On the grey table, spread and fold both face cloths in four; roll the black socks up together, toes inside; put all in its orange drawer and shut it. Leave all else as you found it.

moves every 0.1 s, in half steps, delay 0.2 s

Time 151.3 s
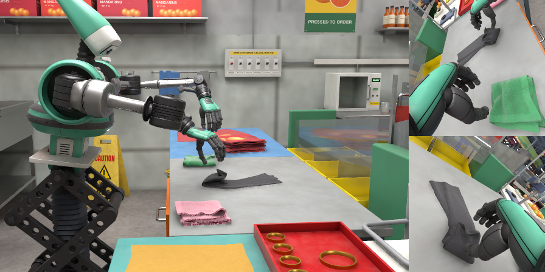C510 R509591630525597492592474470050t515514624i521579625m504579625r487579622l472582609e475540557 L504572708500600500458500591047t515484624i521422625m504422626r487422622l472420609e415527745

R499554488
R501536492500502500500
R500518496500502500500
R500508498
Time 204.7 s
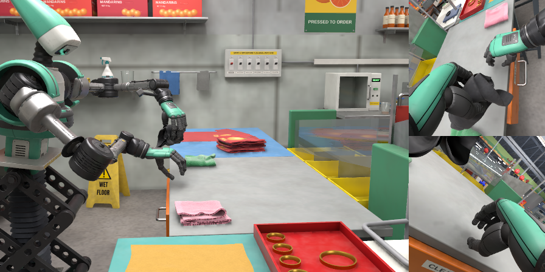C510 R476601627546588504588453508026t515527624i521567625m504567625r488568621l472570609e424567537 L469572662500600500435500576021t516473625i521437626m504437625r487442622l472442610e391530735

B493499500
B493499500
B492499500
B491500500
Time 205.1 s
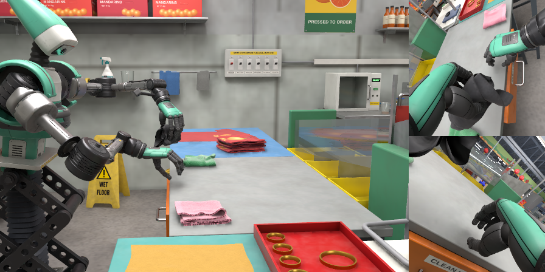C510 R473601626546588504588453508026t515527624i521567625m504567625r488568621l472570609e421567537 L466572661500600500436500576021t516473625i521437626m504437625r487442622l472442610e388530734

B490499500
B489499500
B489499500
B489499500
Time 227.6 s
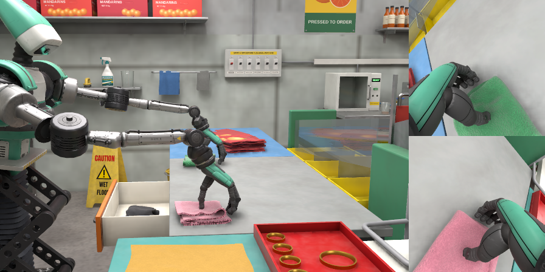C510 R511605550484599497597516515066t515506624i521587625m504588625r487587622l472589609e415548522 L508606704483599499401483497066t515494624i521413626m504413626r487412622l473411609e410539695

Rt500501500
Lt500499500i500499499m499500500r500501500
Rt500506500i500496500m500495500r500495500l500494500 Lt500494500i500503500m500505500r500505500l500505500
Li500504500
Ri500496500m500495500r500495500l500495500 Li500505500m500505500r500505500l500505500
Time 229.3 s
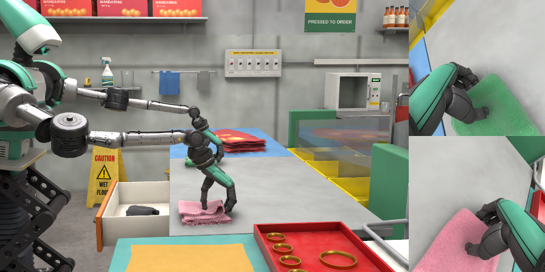C510 R511606550483599497597517515038t515516625i521572625m504568625r487568622l472567609e415548522 L507606704483599499402483497039t515484625i521428625m504433626r487432622l473430609e410540695

R500506500t500507500i500495500m500495500r500494500l500495500 Lt500493500i500505500m500506500r500505500l500505500
Rt500503500i500495500m500495500r500494500l500495500 Lt500498500i500505500m500506500r500505500l500505500
Ri500495500m500494500r500494500l501495500 Li500505500m500506500r500505500l500505500
Ri500495500m500494499r500494500l501495500 Li500505500m500506499r500505500l500505500
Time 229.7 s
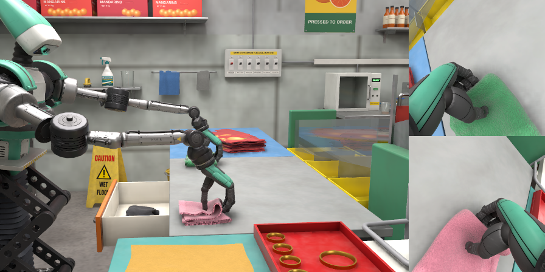C510 R511606550483599497597517515031t515518625i521566625m504562626r487561622l472561609e415548522 L507606704483598499402483497031t515483625i521434625m504439626r487438622l473437609e410540695

R500508500i500494500m500494499r500494500l500495500 Li500505500m500506499r500505500l500505500
Ri500494500m500494500r500494500l500495500 Li500505500m500506500r500505500l500505500
R500506500i500494500m500495500r500494499l500495500 Li500505500m500505500r500506500l500505500
Ri500493500m500494500r500494499l500495500 L502508502i500505500m500505500r500506500l500505500
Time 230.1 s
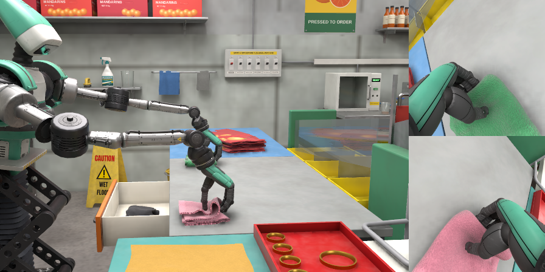C510 R511606550483599497597517515026t515517625i521560626m504556626r487554622l472555609e415548523 L507606704482598499402482497026t515484625i521440625m504446625r487444622l472443609e410540695

Ri500493499m500493499r500495500l500496500 Li500505500m500506499r500506500l500505500
Ri500492499m500493499l500497500 Li500506500r500506500l500505500
Ri500493498 Li500506499m500505499
Ri500494498 Li500506499
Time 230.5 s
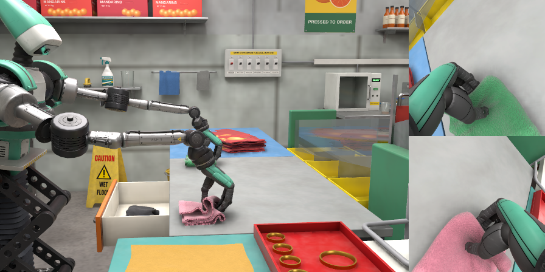C510 R511606550483598497597517515021t515517625i521554626m504551626r487549622l472550609e416548523 L507606704483598499402483497022t515484625i521445626m504450626r487450622l472448609e410540694

Rt501519497i499494498m501496498 Li500506498
R498508500t503534491i499488495m501493496 Li500505499
Rt505547484i498481491m501489494 Lt501481498m500504498
R500506500t505546482i497480490m501488494 Lt503465492i498511495m501508496
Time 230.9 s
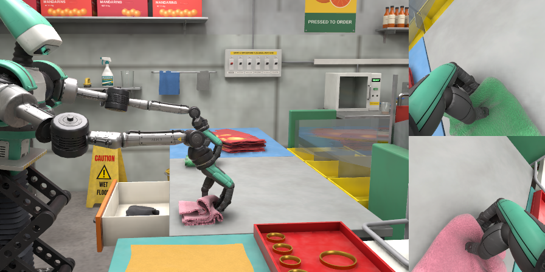C510 R511606550483598497597517515013t515520625i521548625m504548626r487547622l472549609e415548522 L507606704483598499402483497019t514485625i521450625m504452626r487453622l472451609e410540694

Rt505544482 Lt505452483i497519490m501512493
Rt505544481i497479489 Lt505453481i498522489m502512493
Rt505545481i497478488m501488493
hold
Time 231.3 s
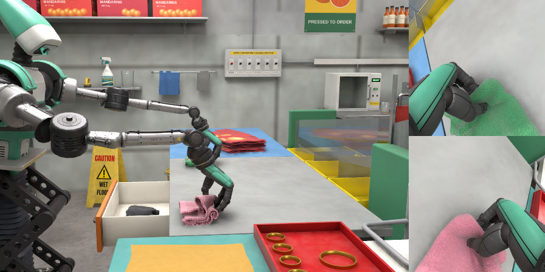C510 R511606550483599497597517515009t514524625i521548625m504548626r487548622l472549609e415548522 L507606704483598500402483497009t515476624i521452625m505452626r487453622l472451609e410540694

Lt505456481i498521488
hold
R500494500 L498494502
R496472498500502500500 L494470501500498500500
R492450497502504500500 L490448499
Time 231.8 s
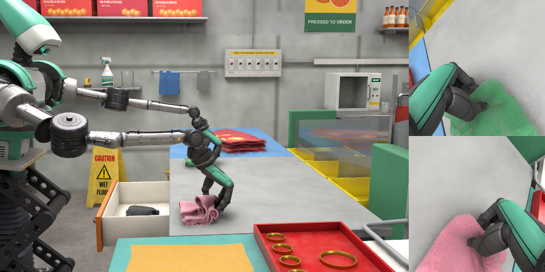C510 R511606550483599497597517515008t514525625i521548625m504548626r487548622l472549609e415548522 L507606704483598499402483497008t514475624i521452625m502452626r487453622l472451609e410540694

R488436499502504500500t506544480 L488432499500496500500
R488448499 L488446499
R494474499500502500500 L492474499
L498496500
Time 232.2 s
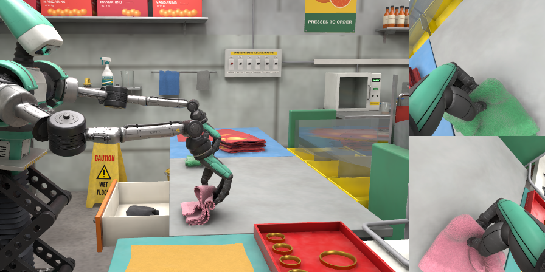C510 R509595550483599498598517513008t514526625i521549625m504548626r487548622l472549609e414545518 L505595704483599499402483495007t514474624i521452625m502452626r487453622l472451609e406536705

hold
R500500500500500502500
hold
hold
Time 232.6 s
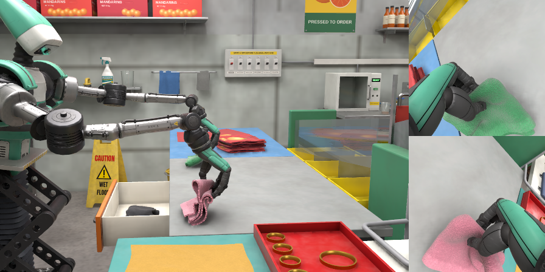C510 R509594550483599498598517513008t514526625i521549625m504548626r487548622l472549609e414545518 L505594704483598499402483495007t514474624i521452625m502452626r487453622l472451609e405536705

R490474499500502500500 L490472499
R482446498500504500500 L482444498500498500500
R468420501498506500500 L466418493500494500500
R453414510500508502500 L453412482500494500500e463466551
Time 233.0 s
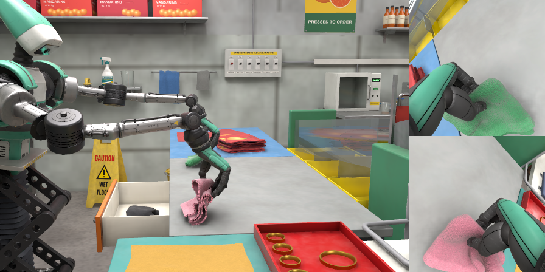C510 R507590550483598498598517512008t514526625i521549625m504548626r487548622l472549609e413543515 L504590704483598499402483495007t514474624i521452625m502452626r487453622l472451609e403534708

R440430523e479478464 L435430462498496500500e453472554
R431458536504502502500 L423458441496498502500e447486552
R426480548 L416480431e450496544
R423492552504502502500 L416492427496500502500e459496535
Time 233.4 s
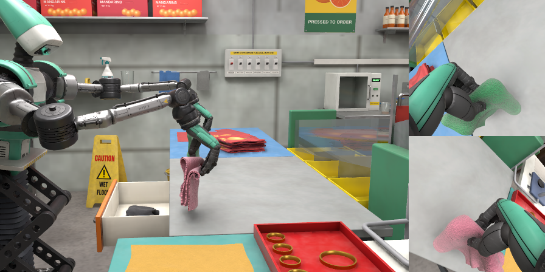C510 R497575553483599499598517508008t514526625i521549625m504549626r487548622l472549609e409539508 L493575698484599498402484491007t514474624i521452625m502452626r487453622l472451609e394529720

R423494554504502502500 L414496424494500501500
R421496553504500502500 L414496422
R421496553504500502500 L414494424496500504500
R423498552504500502500 L414496424496500504500
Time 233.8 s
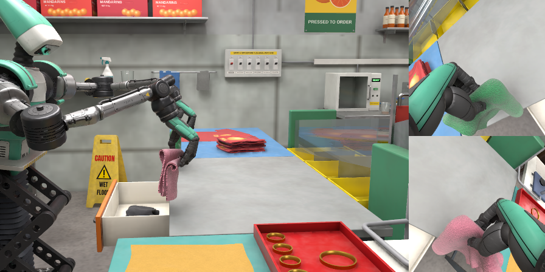C510 R483573562483598501598517508008t514526625i521549625m504549626r487548622l472549609e405540504 L478573685484599496402484491007t514474624i521452625m502452626r487453622l472451609e387528725

R423502552506500503500 L414504424496500502500
R423510552 L416512425494500501500
R421528553506502501500 L422528427494498501500
R421544553506502501500e488516495 L428544432494498501500
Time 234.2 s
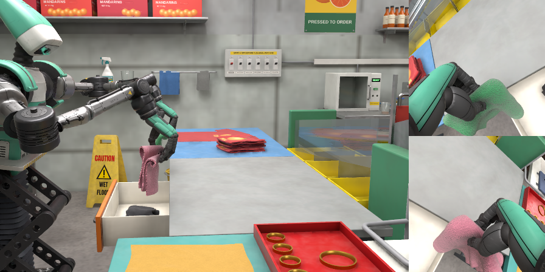C510 R465573575482598505598517509008t514526625i521549625m504549626r487548622l472549609e402542502 L458573667484598493402484491007t514474624i521452625m502452626r487453622l472451609e381529729

R430552546506502503500 L437552442494500501500
R445548537506500503500 L448548453494500501500
R457538528 L463538465494500501500e500510498
R470526520504500502500 L474526476
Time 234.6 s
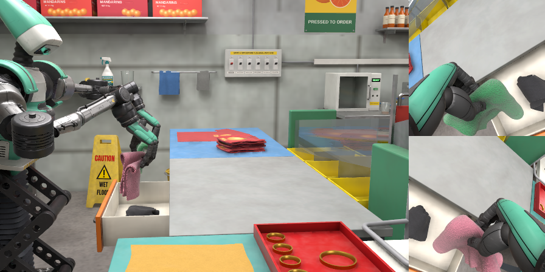C510 R449582585482598509598517508008t514526625i521549625m504549626r487548622l472549609e400546502 L444582653484598489402483491007t514474624i521452625m502452626r487453622l472451609e380533729

R483512511 L487512489
L494506496
R500500500
hold
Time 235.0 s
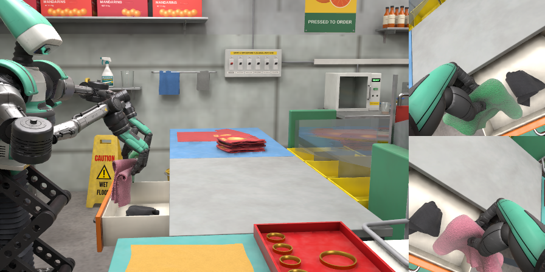C510 R444587589481598511598518509008t514526625i521549625m504549626r487548622l472549609e399547502 L439587649484598487402483492007t514474624i521452625m502452626r487453622l472451609e381534728

hold
hold
hold
L502498502
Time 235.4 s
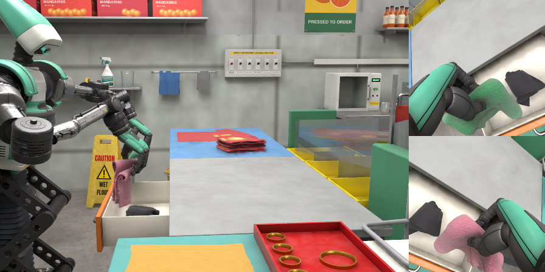C510 R444587589481598511598518509008t514526625i521549625m504548626r487548622l472549609e399547502 L439587649484598487402482492007t514474624i521452625m502452626r487453622l472451609e381534728

hold
L500498500
hold
hold
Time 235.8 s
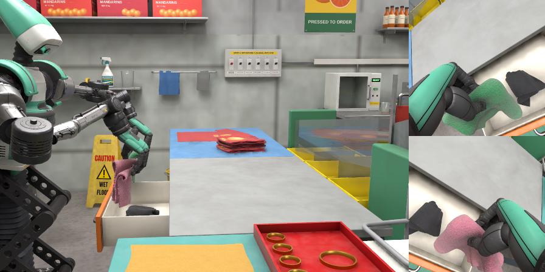C510 R444587589481598511598518509008t514526625i521549625m504548626r487548622l472549609e399547502 L439587649484598487402482492007t514474624i521452625m502452626r487453622l472451609e380534728

hold
hold
hold
hold
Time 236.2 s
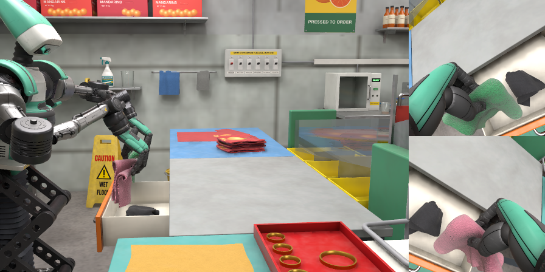C510 R444587589481598511598518509008t514526625i521549625m504549626r487548622l472549609e399547502 L439587649484598487402483492007t514474624i521452625m502452626r487453622l472451609e381534728

hold
hold
hold
hold
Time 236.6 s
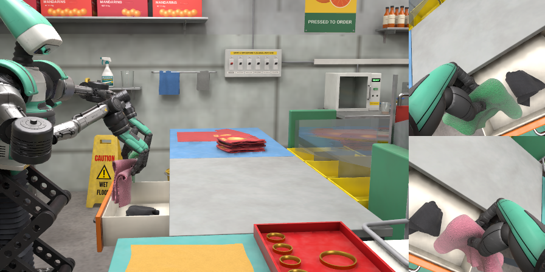C510 R444587589481598511598518509008t514526625i521549625m504549626r487548622l472549609e399547502 L439587649484598487402482492007t514474624i521452625m502452626r487453622l472451609e381534728

hold
hold
hold
hold
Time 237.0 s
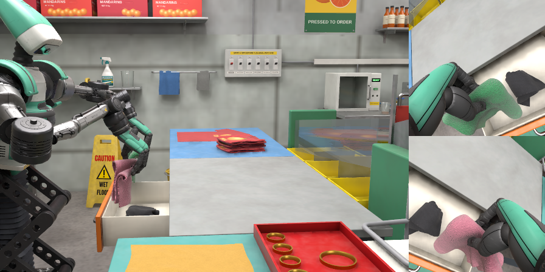C510 R444587589481598511598518509008t514526625i521549625m504549626r487548622l472549609e399547502 L439587649484598487402482492007t514474624i521452625m502452626r487453622l472451609e381534728

hold
R499516506500500498500 L501516494
R499536512 L499536490
R499554514 L499554486
R501564512 L501564486498498500500
R499572508 L501570492
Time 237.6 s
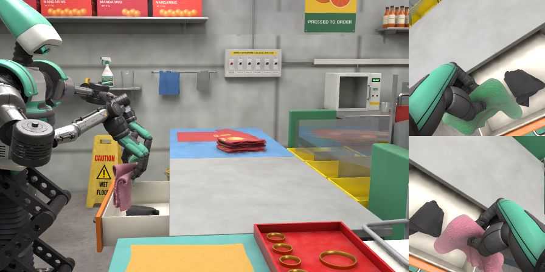C510 R444594591482598511598517509007t514526625i521549625m504549626r487548622l472549609e399550503 L439593647484598487402482492007t514474624i521452625m502452626r487453622l472451609e382537727

R498572504 L498572496
R498572500 L498572500e503522492
R502572500e494518505 L502572500
R510570499 L510570501
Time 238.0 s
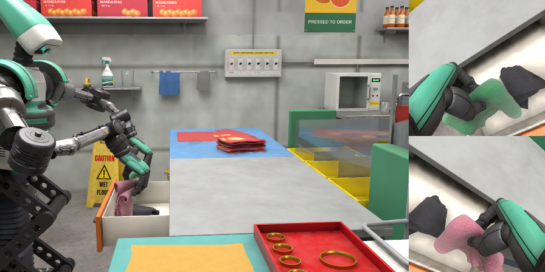C510 R444607592482598511598517509008t514526625i521549625m504549626r487548622l472549609e397555505 L439607646484598486402482491007t514474624i521452625m502452626r487453622l472451609e382542725

R518568500 L518568502
R526568500 L526568504
R532562501498500498500 L532562505
R532554501 L532554507
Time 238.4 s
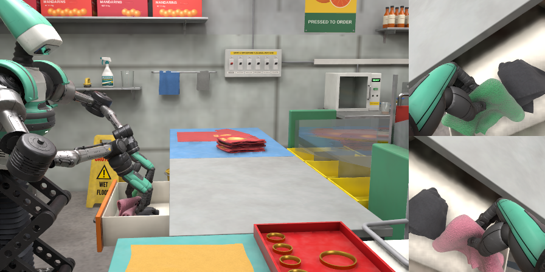C510 R447622592482598511598518509008t514526625i521549625m504549626r487548622l472549609e396559506 L442622646484598486402482491007t514474624i521452625m502452626r487453622l472451609e383547723

R526546500 L528546506
R520534500 L522534504
R512524499 L514524501
R506512501 L506512501
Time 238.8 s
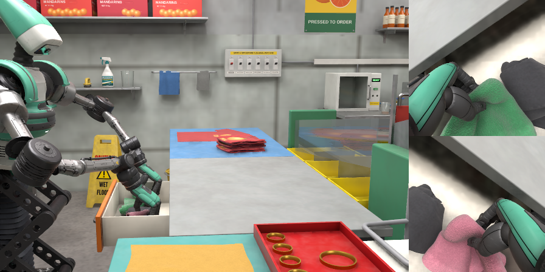C510 R454634592482598510598517508008t514526625i521549625m504549626r487548622l472549609e397564512 L449634648483598486402482492007t514474624i521452625m502452626r487453622l472451609e386553718

L502502500
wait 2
Li497522489
Rt505537485i498484492m500493495r500504500l499504501 Lt505464486i498515493m502506496r500495500l499496501
R500500500t502516495i500505499m499511499r499517501l497517502 Lt503485496i500494500m501490500r499486501l497485502
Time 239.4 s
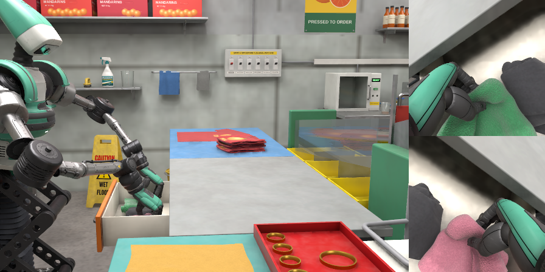C510 R455635592483598510598517508008t514526625i521549625m504549626r487548622l472549609e397565512 L450635648484598486402482491007t514474624i521452625m502452626r487453622l472451609e386553717

Rt501494500i500525501m500525500r499527501l498527501 Lt501506500i501473501m501475500r499473501l499472501
Rt501487500i500528500m501527500r500527500l501525499 Lt501512500i499470500m500471501r499474500
Rt501482500i499524498m502522498r501515498 Lt501517500i498474498m502477498r501482499
Rt501485500m501511499r501508498l502509498 Lt500510500i499487499m502489499r502491498l502493498
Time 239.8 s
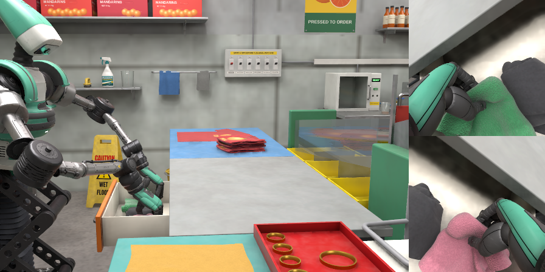C510 R455635592483598510598517508016t514529624i521559626m503560626r486563623l469564611e397565512 L450635648484598486402483491015t515472624i522443626m503441626r486440623l470437611e386553717

Rt500495500i500503500m500503500 Lt500503500i500497500m501497499l502495498
Rt500501501l501503500 Ll501496499
Rt500503500i500498501m500498500 Lm500501500r500499500
Rm500499500 Lt500499500i500501500m500501500
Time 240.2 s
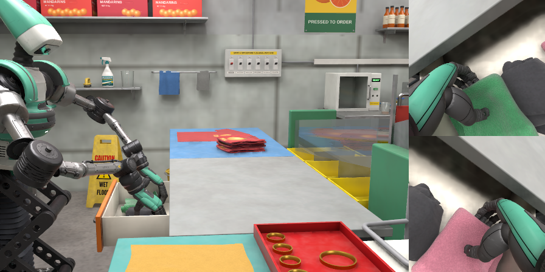C510 R455635592483598510598517508055t515511624i521581625m504581625r487580621l472581609e397565512 L450635648484598486402482491052t515487624i521419625m504420625r488421621l473420609e386553717

R500498500i500499500 L500498500
Rt500501500 L500496500
R500496500
R500494500 L500496500
R500492500 L500492500
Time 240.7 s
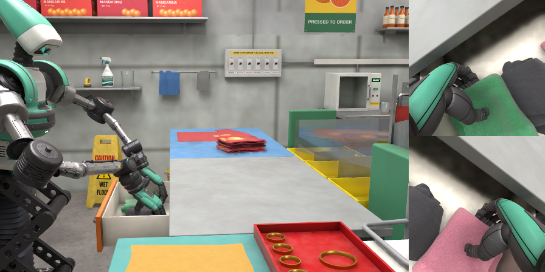C510 R455635592483598510598517508051t515514624i521579626m504580625r487580621l473582609e397565512 L450635648484598486402482491050t515486624i521420625m504421625r488420621l472418609e386553717

R500490500 L500490500
R500488500 L500488500e504490504
R500482500e506488495 L498484500e504488504
R498472500 L498472502
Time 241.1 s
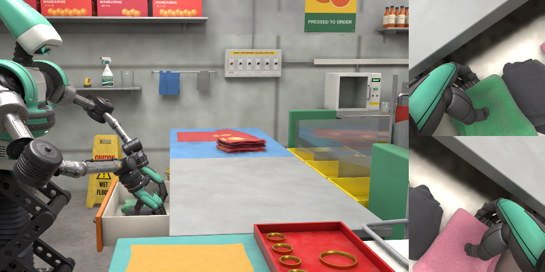C510 R455634592483598510598517508050t515514624i521579626m504580625r487580621l473582609e397564512 L450634648484598486402483491050t515486624i521420625m504421625r488420621l472418609e386553718

R498458500 L498458502
R486448503498494498500 L489442509504508496500
R471436510497484492500 L476426522508516495500
R456436516493476487500 L463420533511524491500
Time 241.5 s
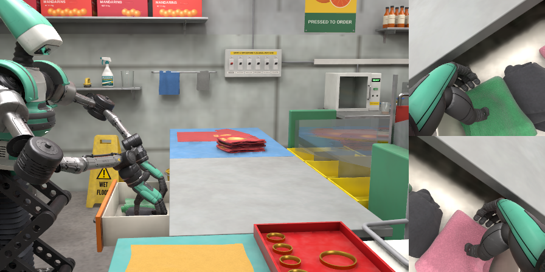C510 R454628592483598510598517508050t515514624i521579626m504580625r487580621l473582609e398562511 L450628648484598486402483491050t515486624i521420625m504421625r488420621l472418609e386550719

R446442519489470485500 L457422538511530491500
R440452523491470485500 L460424543511534489500
R435462527493474487500 L472422548509536489500
R433474532497480488500e500502500 L485424553505538490500
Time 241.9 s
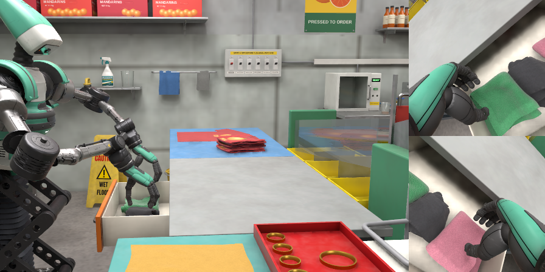C510 R445614595491600502596508526050t515514624i521579626m504580625r487580621l473582609e397558506 L442610655489599497401490509050t515486624i521420625m504421625r488420621l472418609e375539730

R431482536503486488500 L499424556501538492500
R435490537505490490500 L507430555497534494500
R443494533505492492500 L510438547497530494500
R456498526503494494500 L509452537497524494500
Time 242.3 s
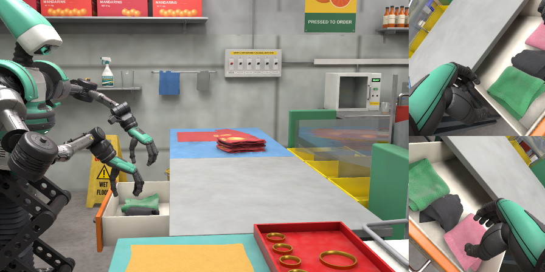C510 R431609602501600501592499538050t515514624i521579626m504580625r487580621l473582609e396560507 L440594667497600501406496535050t515486624i521420625m504421625r488420621l472418609e360529737

R468498517502496496500 L508466527498518496500
R479500510 L505480516500512498500
hold
hold
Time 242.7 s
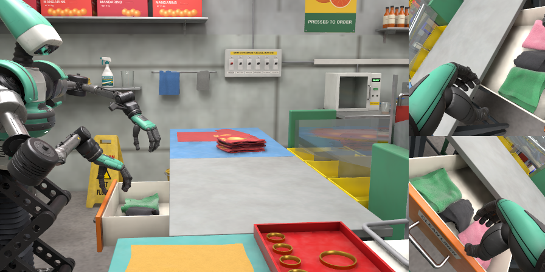C510 R422609607505600503591495542050t515514624i521579626m504580625r487580621l473582609e396563509 L441585674501600500413501549050t515486624i521420625m504421625r488420621l472418609e354526738

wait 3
R500498500
L498502500
hold
L500500500
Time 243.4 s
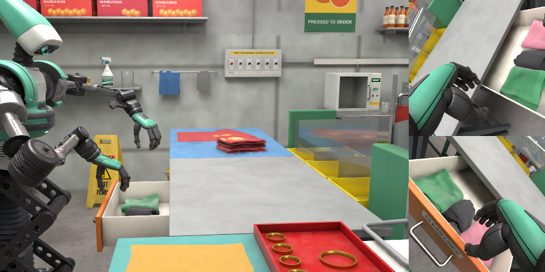C510 R422609607504600503591495542050t515514624i521579626m504580625r487580621l473582609e396563509 L442585674501600500414501550050t515486624i521420625m504421625r488420621l472418609e354526738

hold
Rt500501500i500499500m500499500r500499500
R488502505t500507500i500493500m500493500r500493500l500495500
R471502510498498502500t500512500i500488500m500488500r500488500l500489500
R452504516496498504500t500511500i500488500m500488500r500488500l500489500e506518523
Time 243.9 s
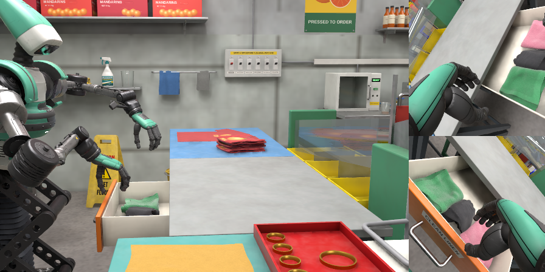C510 R421609607504600503591495542047t515516624i521578626m504578625r487579621l473581609e396564510 L442585674501600500414500550050t515486624i521420625m504421625r488420621l472418609e354526738

R438506523496500506500t500510500i500487500m500488500r500488500l500490500e505526533
R432514520498500504500t500509500i500494500m500495500r500495500l500490500e495530530
R431522512t500503500i500494500m500494500r500495500l500495500e484530519
R440538503500502496500t500503500r500497500l500496500e475528508
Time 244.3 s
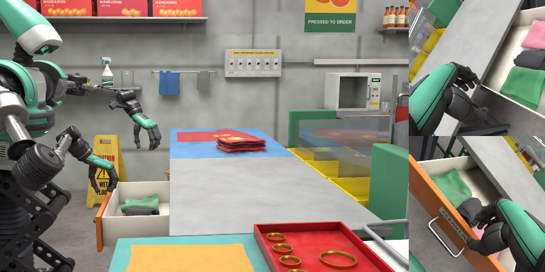C510 R409610611502600501591498542019t515529624i521563626m504563626r487564621l472567610e396569515 L442585674501600500414501550050t515486624i521420625m504421625r488420621l472418609e354526738

R454550498503504492500i500497499m500499499e470526501
R480560498505508488500t500508498i500495498m500498499e472522498
R506562501507514485500t499502500i500501500m500499500e478520502
R534546503508518481500t500504499i500499500m500498500
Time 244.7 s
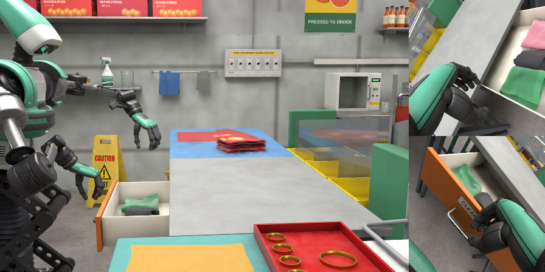C510 R400620612507600502592493539012t516533624i521559625m504561625r487561621l472563610e390574516 L441585674501600500414500550050t515486624i521420625m504421625r488420621l472418609e354526738

R554522505506520476500t500498501i500503501m500501501
R570506506506522474500
R574500506506524474500
R572500506506524474500e510512529
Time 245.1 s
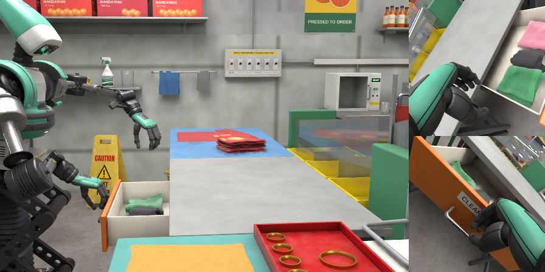C510 R411626613523597505594477525010t515534624i521560625m504559625r487561621l472563610e388577519 L441585674501600500414501550050t515486624i521420625m504421625r488420621l472418609e354526738

R572500506506524474500e513510531
R574500506504516478500m499502500e514504525
R574500506503508484500e517498517
R574500506501502486500m500503500e519492512
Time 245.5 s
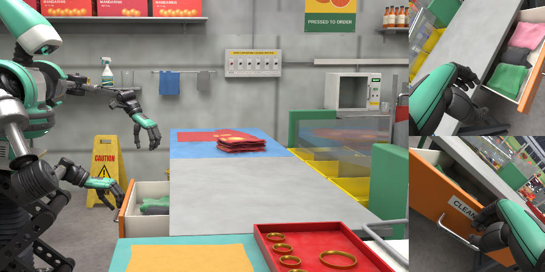C510 R425626614539592504592461510012t515533624i521560625m504559625r487561621l472563610e390579524 L441585674501600500414501550050t515486624i521420625m504421625r488420621l472418609e354526738

R574500506501500486500e519492510
R572500506501500486500e519492510
R572500506501500488500m500503501e521492512
R566498506501500490500
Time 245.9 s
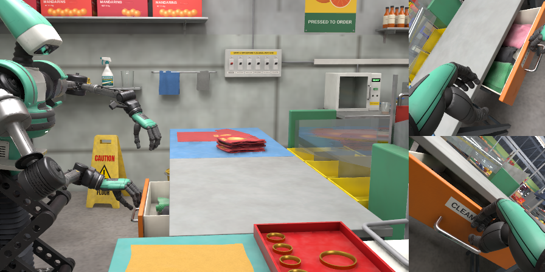C510 R442627615550587504586450508012t515533625i521560625m504560625r487561621l472563610e394578528 L441585674501600500414500550050t515486624i521420625m504421625r488420621l472418609e354526738

R556498505501500490500
R542500504501500492500
R532500503503500494500m500503501
R522500502502498496500
